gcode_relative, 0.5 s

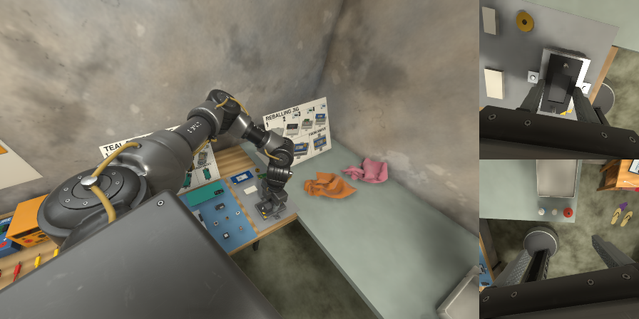R 460 -387 447, 0 0 -100, 0 -100 0, 110. L 503 273 36, 1 0 -100, -28 -96 0, 49. Base. Head 46 44. Camera 107 59 713, 50 52 -70, 72 -70 0

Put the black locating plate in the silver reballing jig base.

T2 G91 G1 X0.6 Y-0.7 Z-4.2 A0.2 B0.2 C0.0 S63.2
